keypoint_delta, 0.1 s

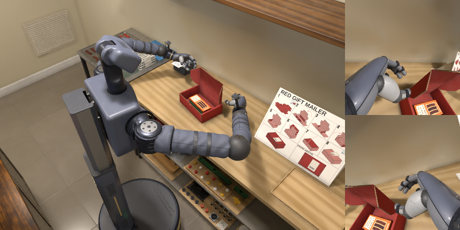R 265 1010 1134, -48 43 77, 85 0 53, 33, tips 14 23 124, 23 71 125, 7 71 125, -10 40 66, -22 39 60. L 70 1010 1444, 49 42 -76, -84 0 -54, 34, tips 14 -22 125, 23 -71 126, 6 -71 125, -10 -40 66, -21 -39 60. Base. Camera 1975, -3 70 71, 100 5 0

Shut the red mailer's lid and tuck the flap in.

R481500526504501502496500498t501503500i500499500m499498499r500501500l500500499 L517501471504500502496498497t500500500i500500500m500500500r500500500l500500500 B500500500
